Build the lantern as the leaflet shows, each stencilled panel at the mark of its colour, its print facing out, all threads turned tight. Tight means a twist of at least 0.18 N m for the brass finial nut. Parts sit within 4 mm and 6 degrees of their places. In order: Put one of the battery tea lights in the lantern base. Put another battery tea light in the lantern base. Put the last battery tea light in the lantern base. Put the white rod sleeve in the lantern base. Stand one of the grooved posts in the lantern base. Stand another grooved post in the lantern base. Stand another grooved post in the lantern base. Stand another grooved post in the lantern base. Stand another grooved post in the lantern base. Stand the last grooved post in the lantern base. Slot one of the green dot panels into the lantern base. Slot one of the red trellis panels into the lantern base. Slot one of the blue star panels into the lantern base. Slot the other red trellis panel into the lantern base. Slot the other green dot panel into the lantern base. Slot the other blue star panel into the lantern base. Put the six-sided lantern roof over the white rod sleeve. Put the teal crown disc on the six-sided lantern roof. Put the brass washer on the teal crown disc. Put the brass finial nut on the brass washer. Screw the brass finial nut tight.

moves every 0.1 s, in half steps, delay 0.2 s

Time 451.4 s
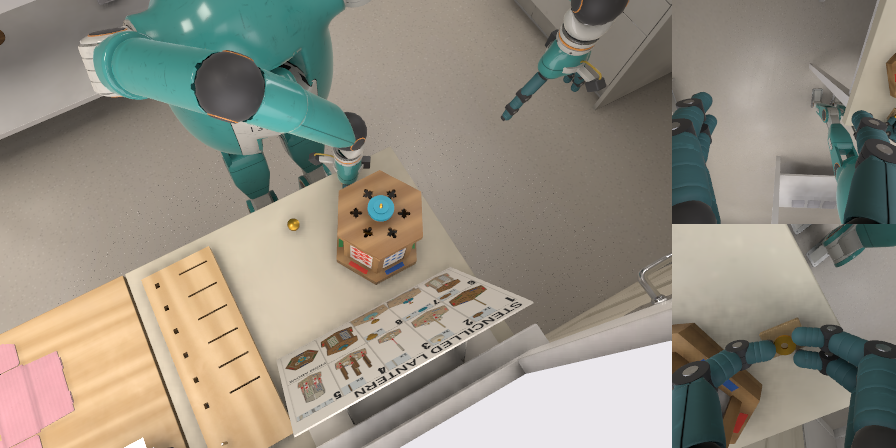C569 R499757369500600500506500600013t500485629i512514630m488515631e459639349 L590697383499600500411500454126t500575645i512426647m488426647e579654455

Rt500498500i500499500m500499500
Rt500501499i500499499m500499499
Rt500502498i500498498m500498498
hold
R500492500t500503499m500497499
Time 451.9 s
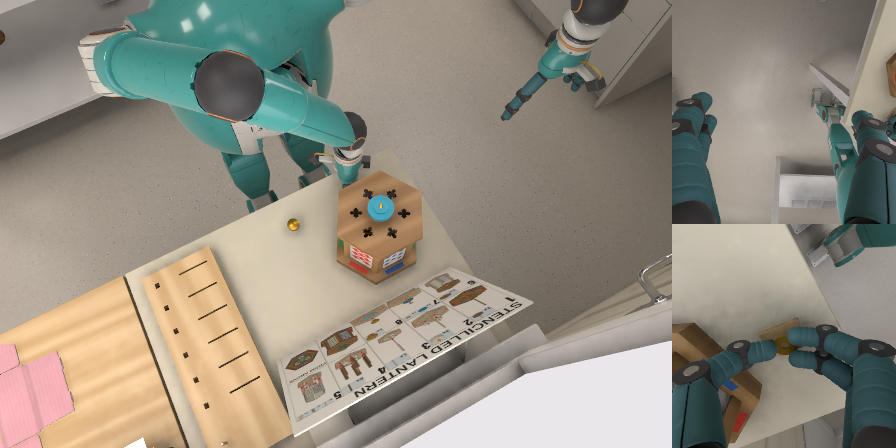C569 R499757369500600500506500600009t500485629i512511630m488511631e459639349 L590697383499600500411500454126t500575645i512426647m488426647e579654455

R500476500
R500450500500506500500
R500426500500514500500
R502404499501522502500t500502499i500498500m500498499
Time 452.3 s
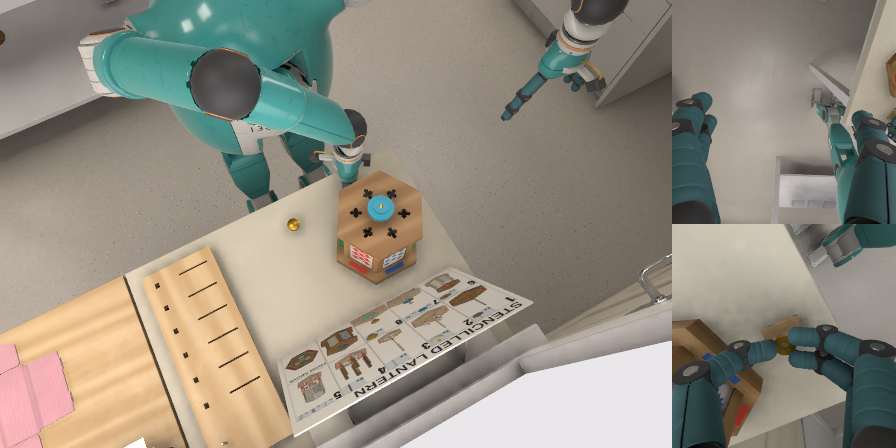C569 R499752369500600500508500600009t500485629i512511630m488511631e457635349 L590697383499600500411500454126t500575645i512426647m488426647e579654455

R501388497501528502500
R505380490500534500500
R510380478500538500500t500503498i500498499
R517390459501538502500t500504498i500497499m500497499
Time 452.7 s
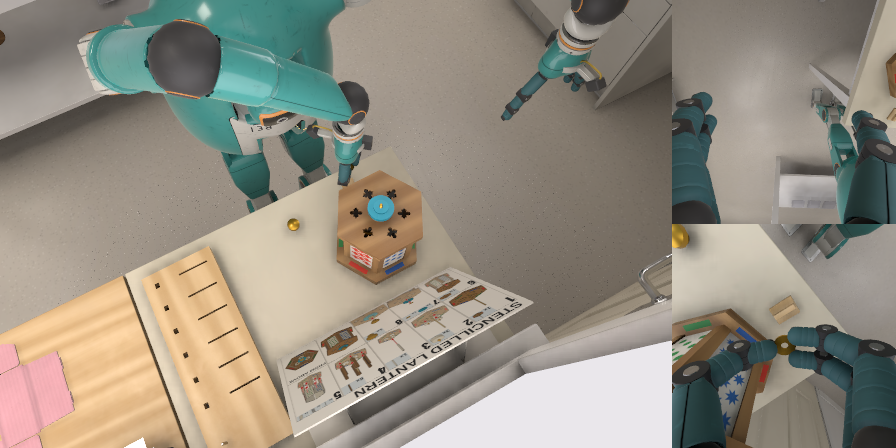C569 R500731369500600500525500597009t500485629i512511631m488511631e449625349 L590697383499600500411500454126t500575645i512426647m488426647e579654455

R528408437501538502500
R537438417501536502500
R541472403501534502500
R540494406498528501500
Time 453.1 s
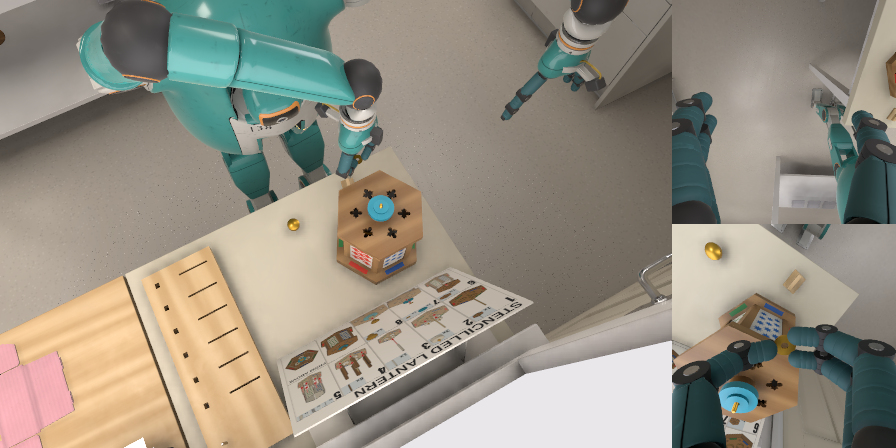C569 R505709358500600500552500585008t500486629i512511631m488511631e439616349 L589697383499600500411500454126t500575645i512426647m488426647e579654455

R534500420498520501500
R526502442498512501500
R515508466499506498500
R508508485
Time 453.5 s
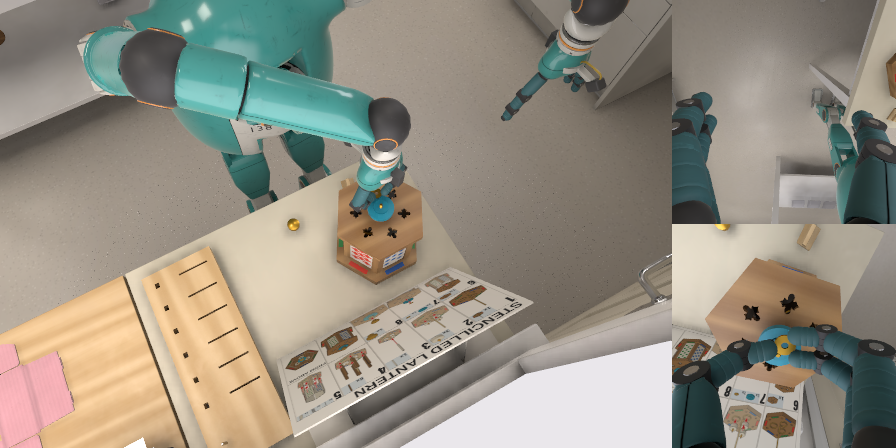C569 R513707338499600501568500574008t500486629i512511631m488511631e443624343 L590697383500600500411500454126t500575645i512426647m488426647e579654455

R503504495
R500502500498500501500
R500502500
hold
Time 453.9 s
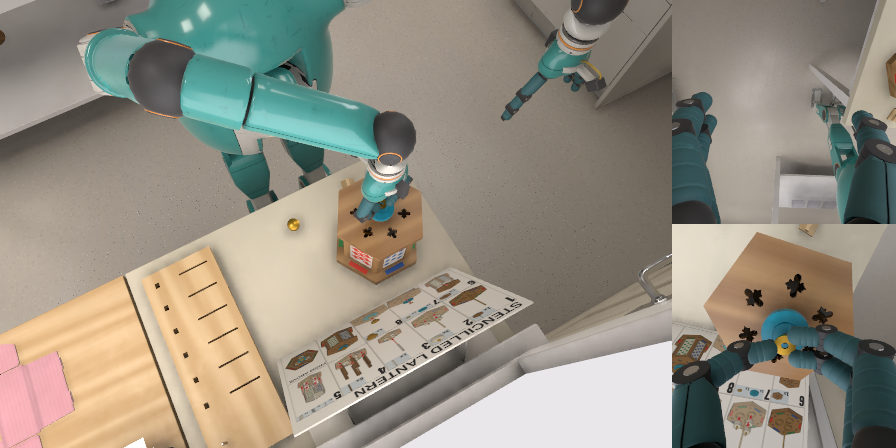C569 R514708336499600501569500573008t500486629i512511631m488511631e444625342 L590697383500600500411500454126t500575645i512426647m488426647e579654455

hold
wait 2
R500502500503500503500
R500504500
R500508500
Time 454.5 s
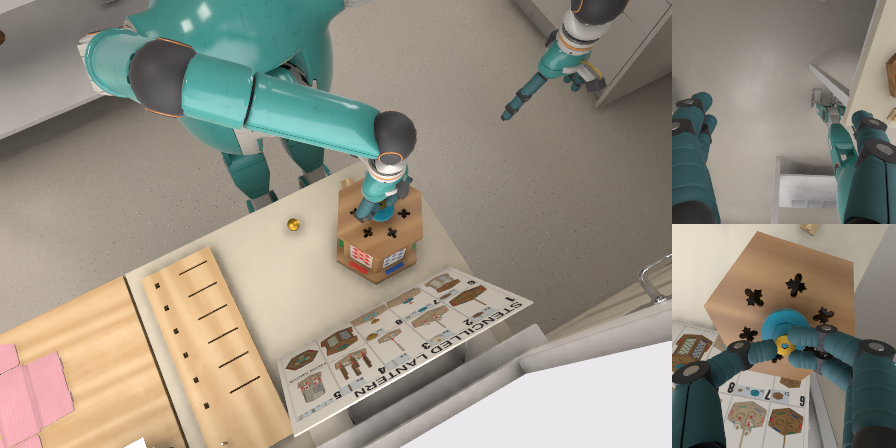C569 R514708336499600500569500573008t500486629i512511631m488511631e444626342 L590697383499600500411500454126t500575645i512426647m488426647e579654455

R500512500
R500512500
R500512500
R500510500
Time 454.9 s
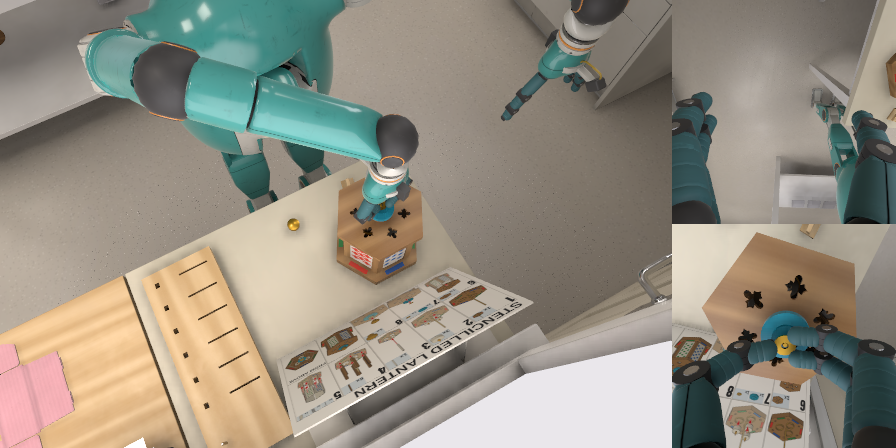C569 R514710336498600502569500573008t500486629i512511631m488511631e445627342 L590697383499600500411500454126t500575645i512426647m488426647e579654455

R500508500
R500500500
hold
hold
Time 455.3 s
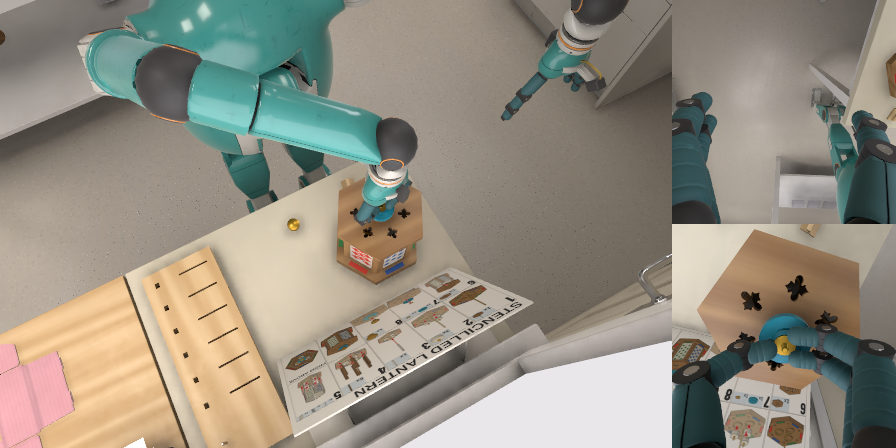C569 R514711336498600502569500573008t500486630i512511631m488511631e445627342 L589697383499600500411500454126t500575645i512426647m488426647e579654455

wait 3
Rt500503498i500497498m500498499
Rt500501500i500499500m500499500
Rt500499500i500501500m500501500
Rt500498500i500503500m500502500
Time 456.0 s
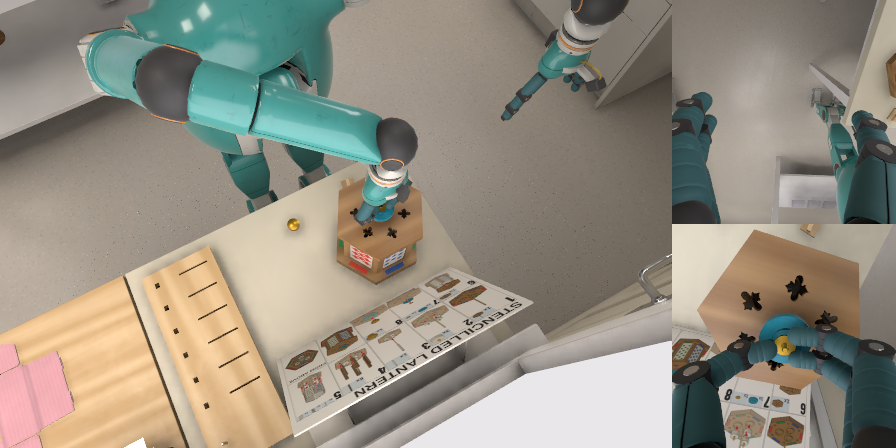C569 R514711336498600502569500573008t500485630i512511631m488511631e445627342 L590697383499600500411500454126t500575645i512426647m488426647e579654455

Rt500496500i500504500m500504500
Rt500495500i500505500m500505500
Rt500489500i500512500m500513500
Rt500487501i500513500m500513500
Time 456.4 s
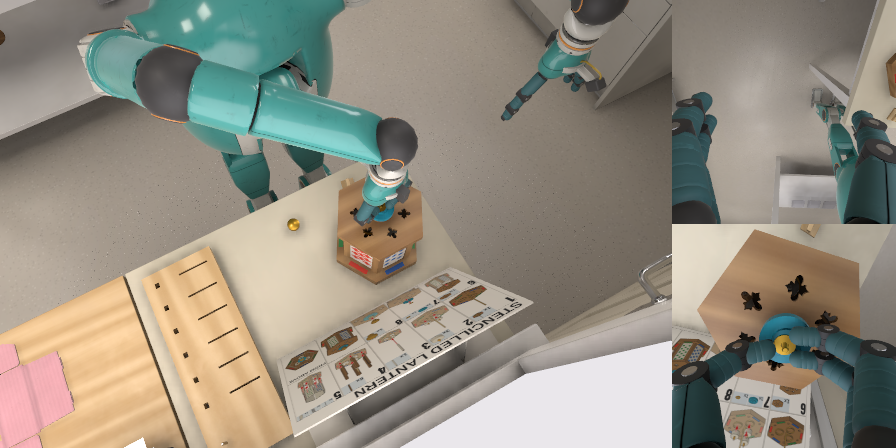C569 R514711336498600502569500573012t500484630i512513631m488512631e445627342 L590697383499600500411500454126t500575645i512426647m488426647e579654455

Rt500492501
hold
Rt500500499
hold
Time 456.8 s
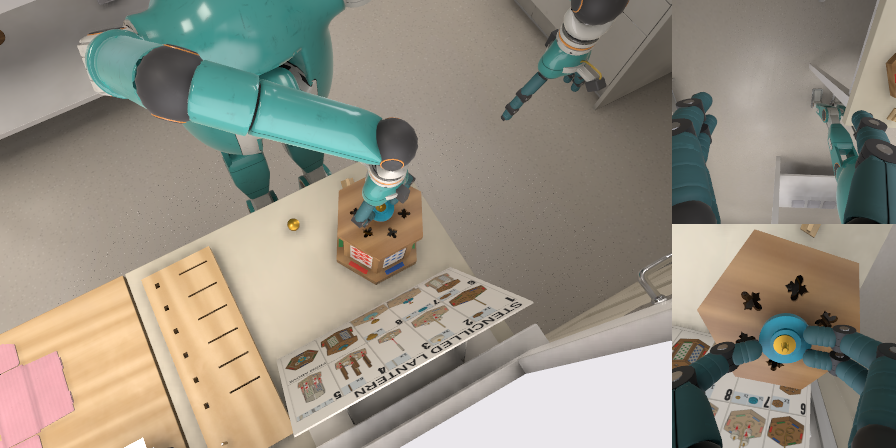C569 R514711336498600502569500573037t500471630i512526631m488525631e445627342 L590697383499600500411500454126t500575645i512426647m488426647e579654455

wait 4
R500496500
R500484500
R494472502500494500500
R469470508500476500500
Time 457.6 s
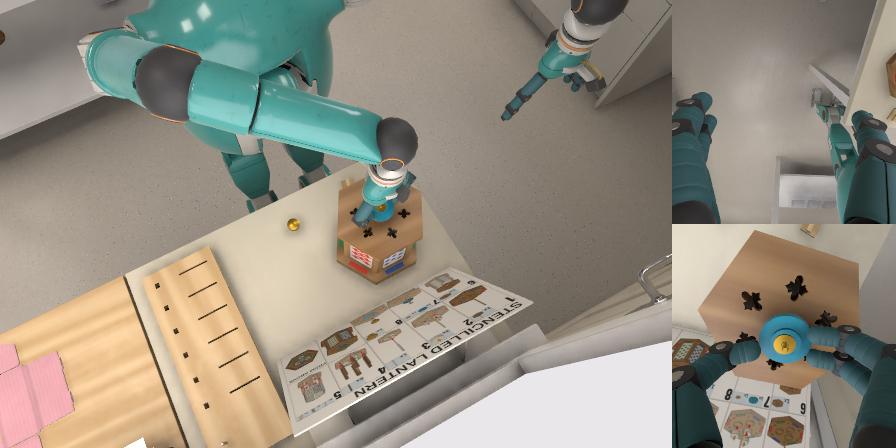C569 R514710336498600502569500573039t500471629i512527631m488527631e445627342 L590697383499600500411500454126t500575645i512426647m488426647e579654455

R441476512500454500500
R423484514500436500500
R415492516500426500500
R417496517500422500500
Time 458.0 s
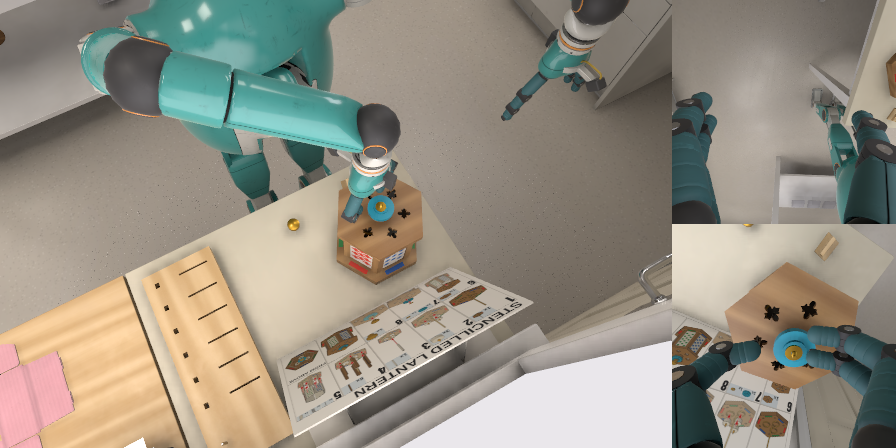C569 R503704338498600500542501591039t500471629i512527631m488527631e434621339 L590697383499600500411500454126t500575645i512426647m488426647e579654455

R424500518500420500500
R429510516501420502500
R433518513501422502500
R438530511503422501500
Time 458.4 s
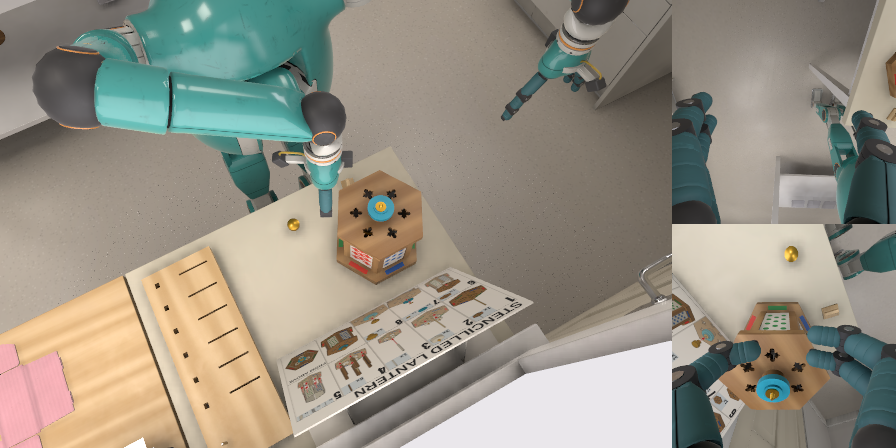C569 R486705342499600499482501598039t500471629i512528631m488527631e417619333 L590697383499600500411500454126t500575645i512426647m488426647e579654455

R445542511503420501500e463520474
R455554510500420500500e476524476
R465562509500420500500
R473568506502422499500
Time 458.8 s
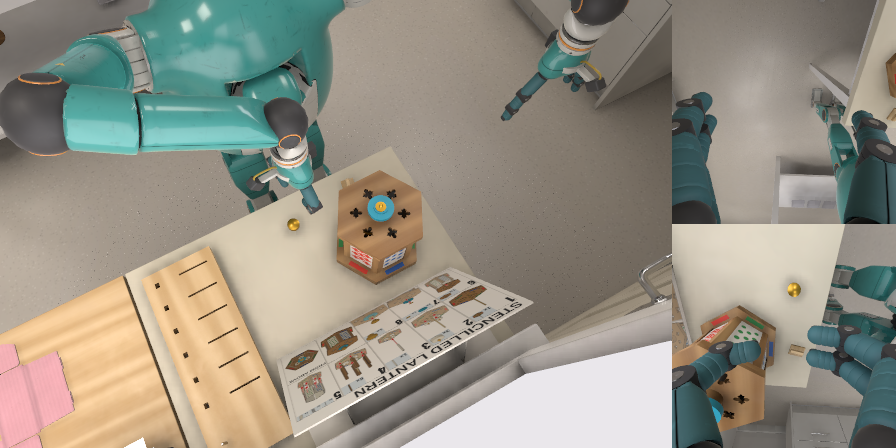C569 R473714344499600498429500570039t500471629i512528631m488527631e408624326 L589697383499600500411500454126t500575645i512426647m488426647e579654455

R480574504502422499500
R488576502500426500500
R494576500501430502500
R496570501500442500500e526544483
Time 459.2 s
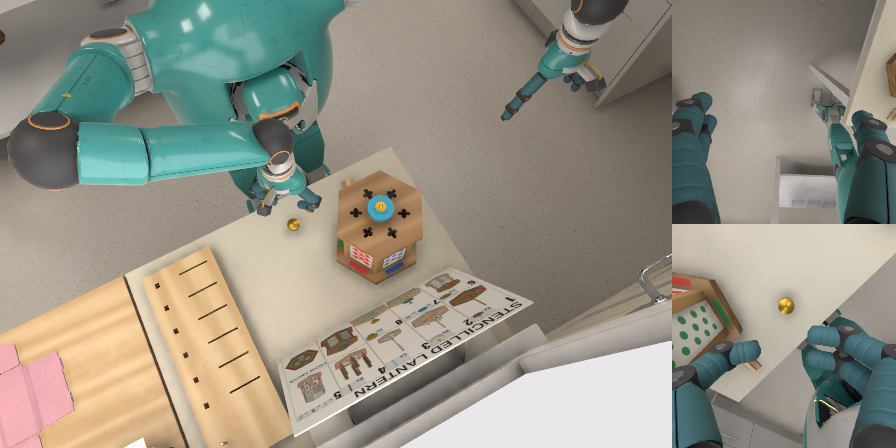C569 R469730345500600499402500519039t500471629i512528631m488527631e409634319 L589697383499600500411500454126t500575645i512426647m488426647e579654455

R498562501500456500500e524534488
R498546501500470500500
R500532500500484500500
R500516500
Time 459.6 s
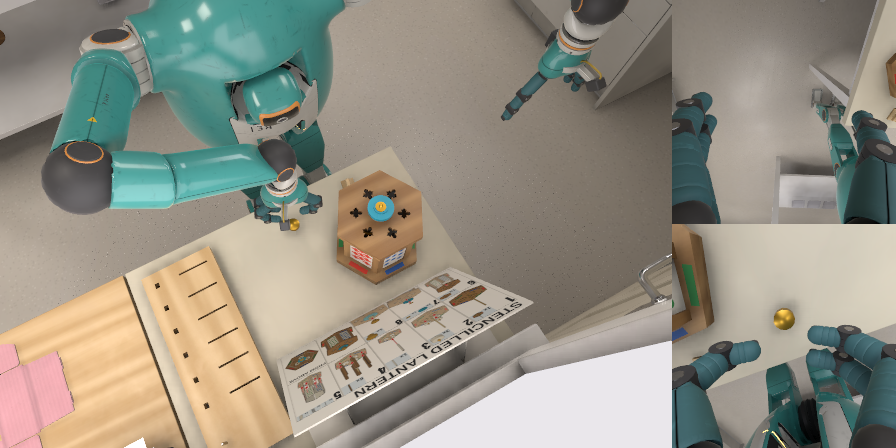C569 R468742345499600499401499485039t500471629i512528631m488527631e413641316 L590697383500600500411500454126t500575645i512426647m488426647e579654455

hold
hold
R500510500
R501524497
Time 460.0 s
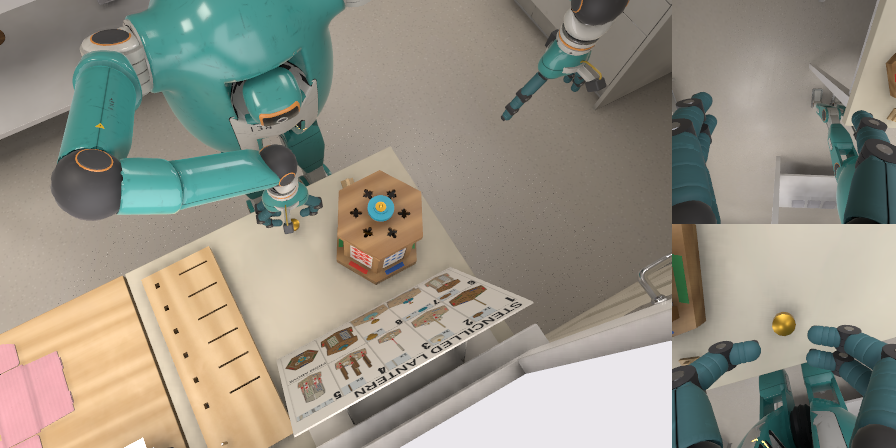C569 R468745345499600499402499481039t500471629i512528631m488527631e415644315 L590697383499600500411500454126t500575645i512426647m488426647e579654455

R501540497
R499548498
R500544500
R500534500
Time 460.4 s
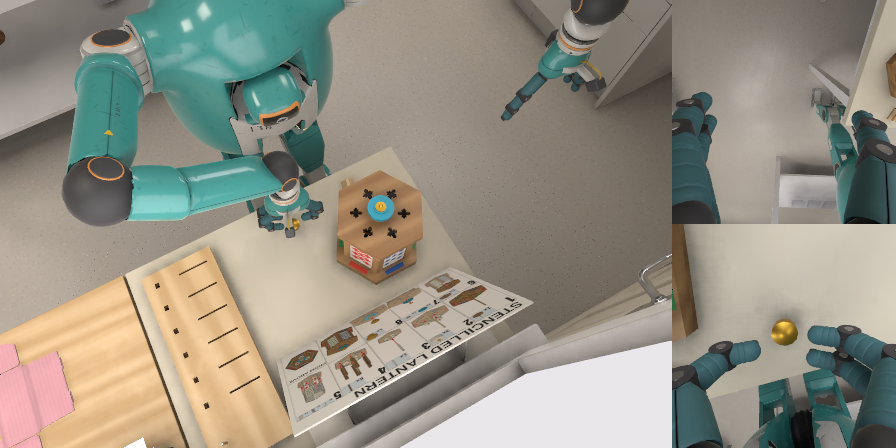C569 R469753344499600499402499481039t500471629i512528631m488527631e418650314 L590697383499600500411500454126t500575645i512426647m488426647e579654455

R500524500e510510499
R500514500
hold
hold
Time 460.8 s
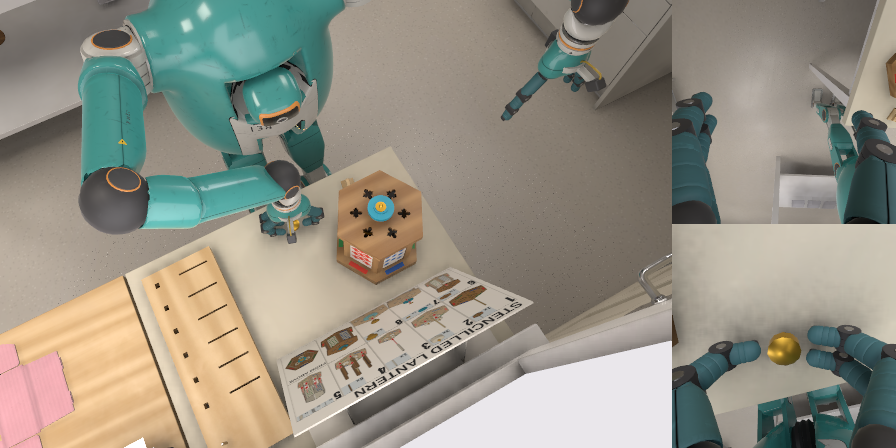C569 R469759344499600499402499481039t500471629i512528631m488527631e420653314 L590697383499600500411500454126t500575645i512426647m488426647e579654455

hold
Rt500506500i500494499m500495500
hold
Rm500495500
Ri500495500m500495500
Rt500502500i500495500m500495500
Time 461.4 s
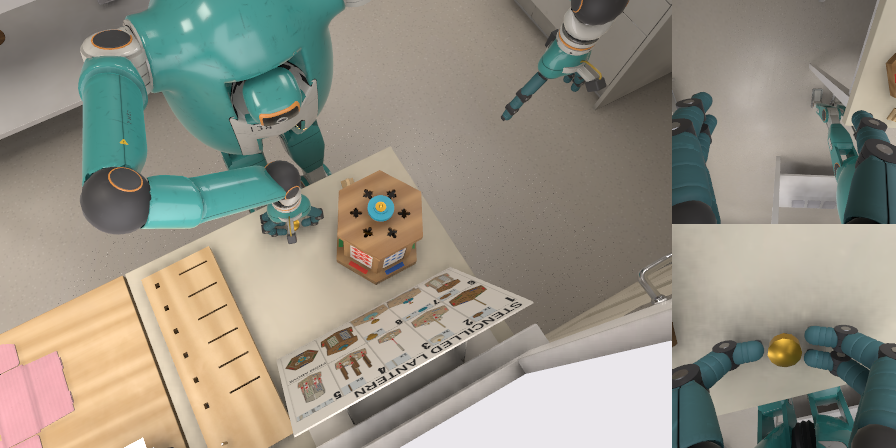C569 R469759344499600499402499481031t500475629i512524631m488524631e420653314 L590697383499600500411500454126t500575645i512426647m488426647e579654455

Ri500495500m500495500
Rt500503500i500495500m500495500
Rt500504500i500495500m500495500
Rt500500499i500500499m500499499
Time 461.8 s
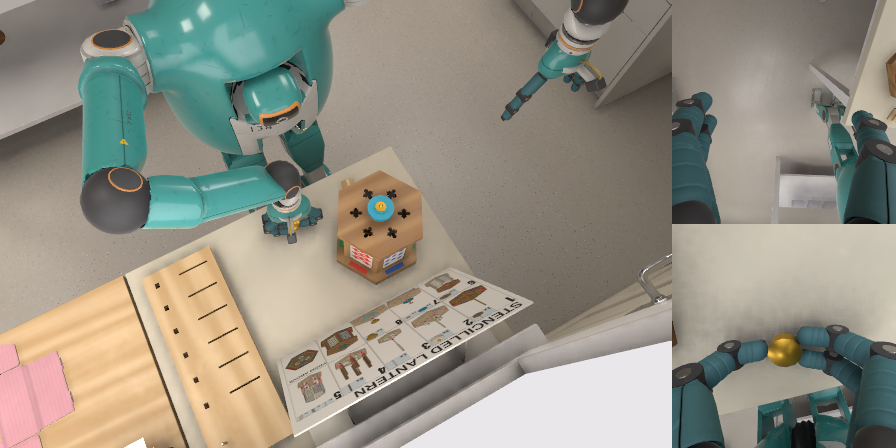C569 R469759344499600499402499481022t500478630i512517631m488518631e420653314 L590697383499600500411500454126t500575645i512426647m488426647e579654455

Rt500502498i500498498m500498498
Rt500505497i500496498m500496497
Rt500506497i500496498
R500492500t500507497i500495498m500494498
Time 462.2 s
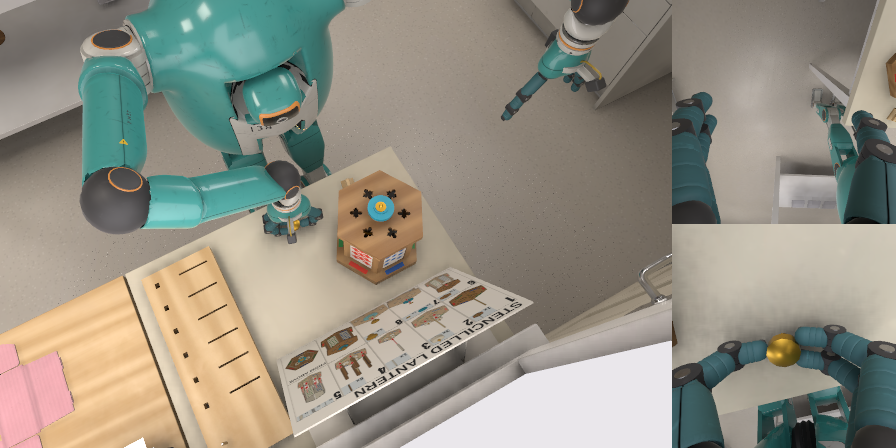C569 R469759344500600499402499481021t500479629i512517630m488517630e420653314 L590697383499600500411500454126t500575645i512426647m488426647e579654455

R500478500
R500456500500488500500t500506498i500495498
R500434500500470500500
R500416500500452500500
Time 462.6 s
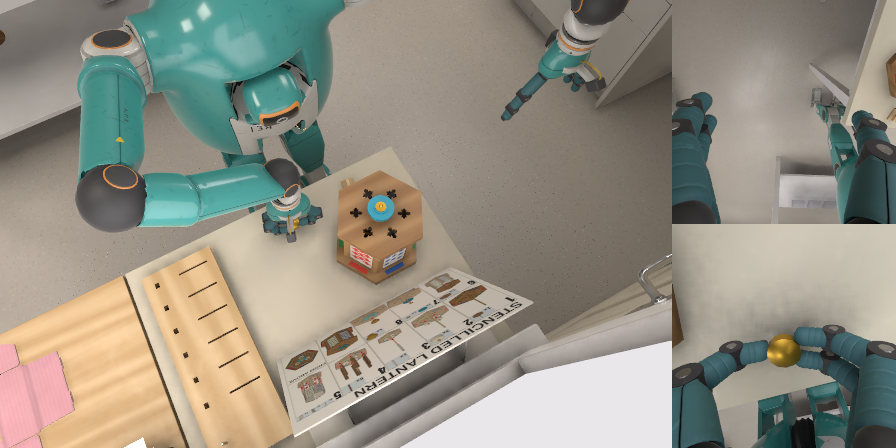C569 R469754344500600499403499477019t500480629i512516630m488516630e418650314 L590697383499600500411500454126t500575645i512426647m488426647e579654455

R503402501502434499500
R503400501503424501500
R504406499501420502500e469462514
R511412496500420500500e477468513
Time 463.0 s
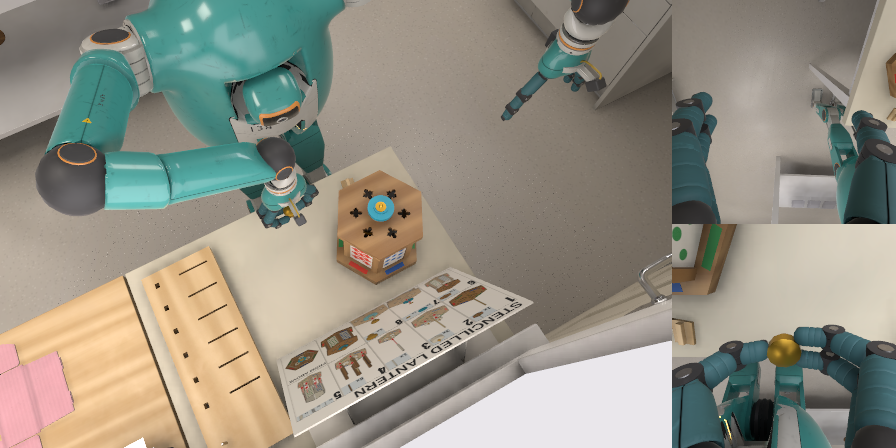C569 R469736344500600499419500442019t500480629i512516630m488516631e411642316 L590697383499600500411500454126t500575645i512426647m488426647e579654455

R520418496500420500500e487478510
R530422495501420502500e502488508
R541428491501418502500e516494505
R553444490500420500500e533502504
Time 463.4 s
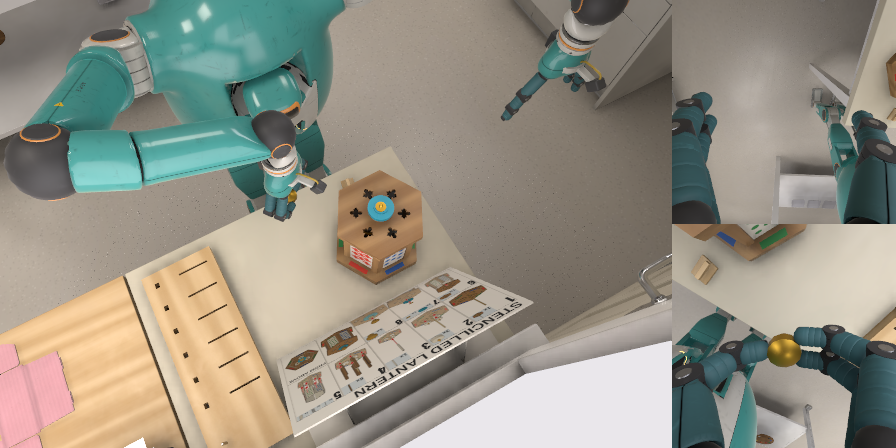C569 R473715344500600499474499403019t500480629i512516630m488516631e406634319 L589697383500600500411500454126t500575645i512426647m488426647e579654455

R565456488500420500500e549510503
R577470484500420500500e562516504
R585486484501420502500e575526504
R591494482500422500500e578530509
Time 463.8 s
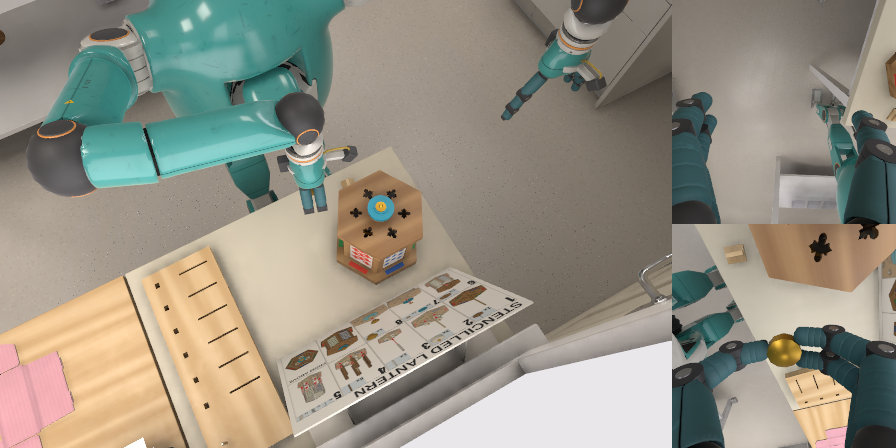C569 R487704341500600500534500406019t500480629i512516630m488516631e416636320 L590697383500600501411500454126t500575645i512426647m488426647e579654455

R591498482499426498500e578532515
R583500485499436498500e573530519
R571502486500452500500e563524522
R553504488500468500500
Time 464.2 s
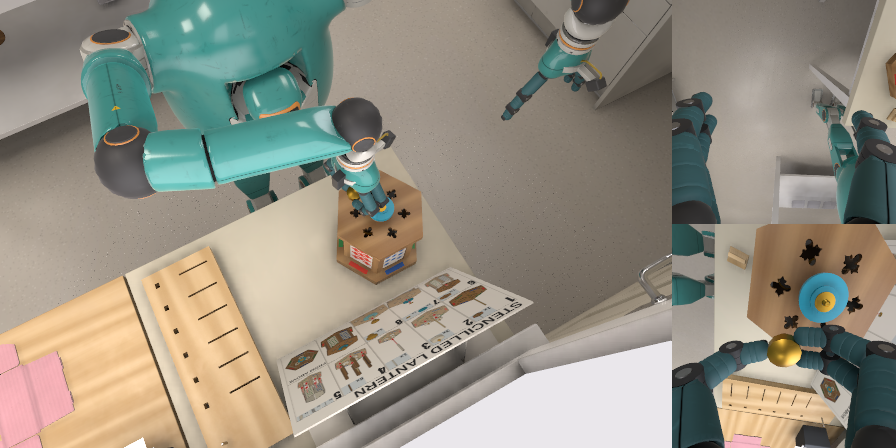C569 R504703338499600500575501434019t500480629i512516630m488516631e429641322 L590697383500600500411500454126t500575645i512426647m488426647e579654455

R531506492499482498500
R514508498499492498500
R504506499
hold
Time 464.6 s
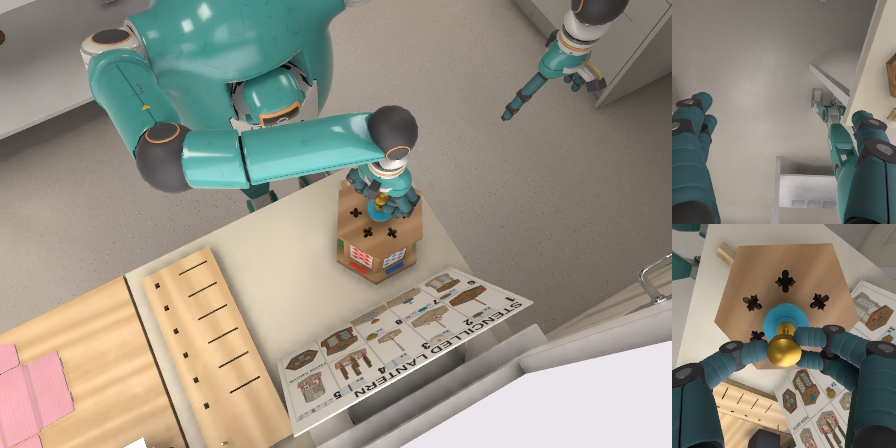C569 R514705336499600500587501452019t500480629i512516630m488516631e440646326 L590697383499600500411500454126t500575645i512426647m488426647e579654455

hold
hold
R499502503499500498500
R499506503
R498508501
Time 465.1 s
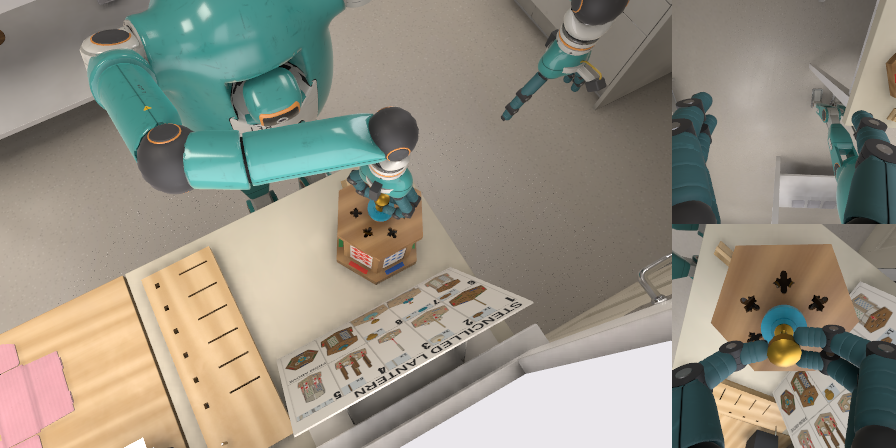C569 R514705336499600500587501452019t500480629i512516630m488516631e440646325 L590697383499600500411500454126t500575645i512426647m488426647e579654455

R500508500
R500506500
R500506500
R500508500
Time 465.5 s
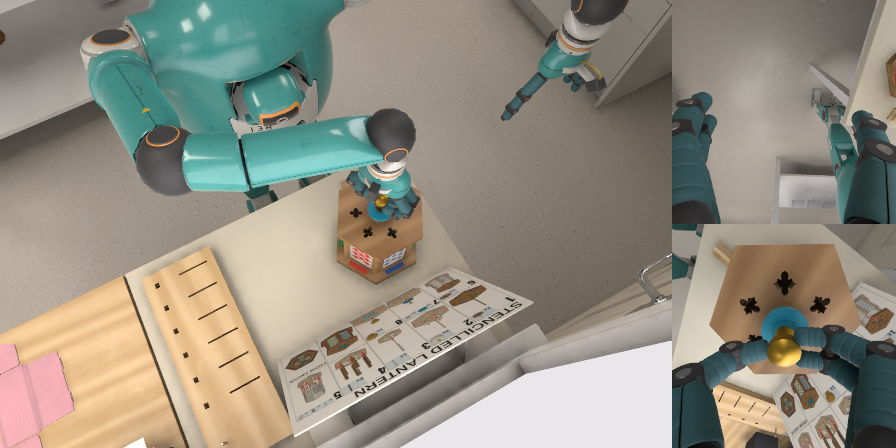C569 R514707336500600500587500452019t500480629i512516630m488516631e440647325 L590697383499600500411500454126t500575645i512426647m488426647e579654455

R500510500
hold
R500500500
hold
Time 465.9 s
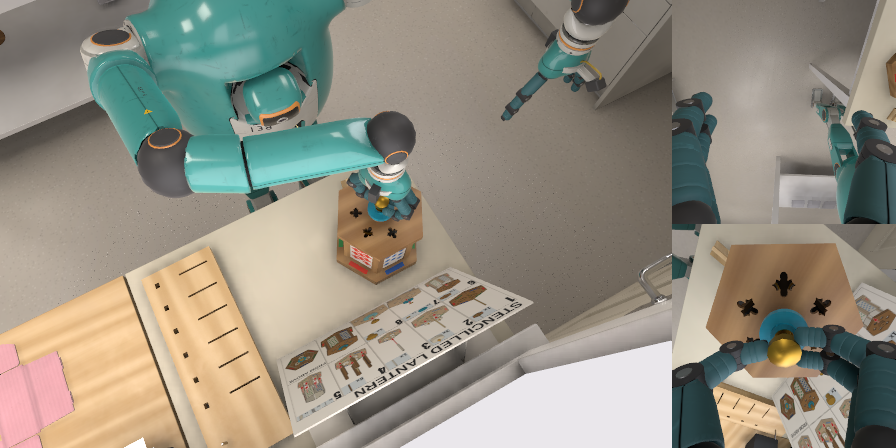C569 R514708336500600500587500452019t500480629i512516630m488516630e440647325 L590697383499600500411500454126t500575645i512426647m488426647e579654455

hold
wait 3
R498500501500546500500
R498500501500592500500t500505498i500496499m500495498
R498500501500606500500t500504498
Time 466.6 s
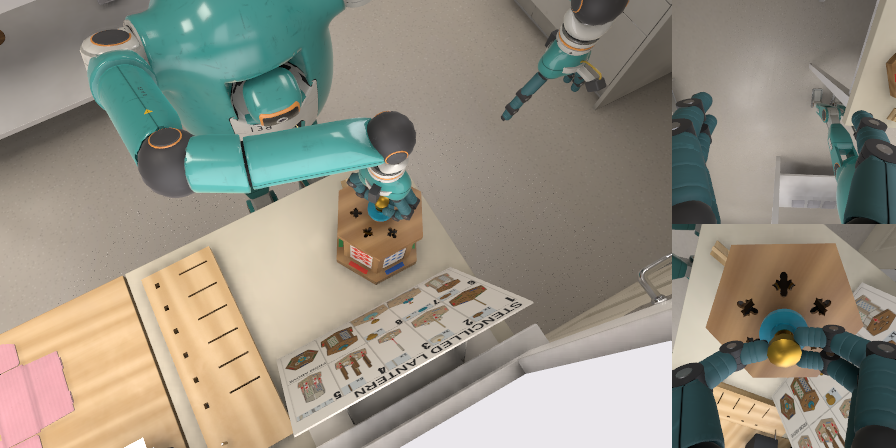C569 R514708336500600500580500440019t500480629i512516630m488516631e440647325 L590697383499600500411500454126t500575645i512426647m488426647e579654455

R498500501500610500500i500497499m500496498e499478511
R498500501500610500500t500503499
R498502501500610500500i500497499
R498502501500610500500
